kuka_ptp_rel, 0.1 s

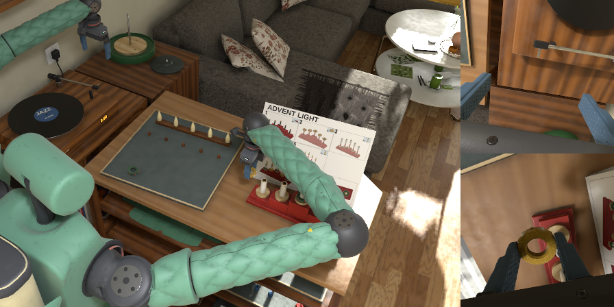R joints 114 53 -109 113 -78 84 -35, 713 -254 159, 0 0 -100, 100 4 0, 44. L joints 110 57 -97 76 98 -102 20, 859 545 290, 0 0 -100, 0 100 0, 110. Torso joints 494. Camera -398 -708 1361, 66 32 -69, 49 -87 6

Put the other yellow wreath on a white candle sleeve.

R: PTP_REL {A1 0.42, A2 1.46, A3 -0.16, A4 -1.21, A5 0.02, A6 0.84, A7 -2.55}
R: GRIP(34.2)
